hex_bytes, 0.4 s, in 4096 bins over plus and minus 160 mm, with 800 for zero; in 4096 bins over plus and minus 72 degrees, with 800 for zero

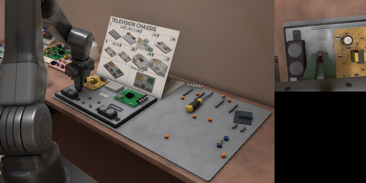R -281 604 1116, -23 95 21, 68 0 73, 10. Base. Camera 1355, -4 50 86, 100 7 0

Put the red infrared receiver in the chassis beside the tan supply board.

7F3803824800800800C4B800800800
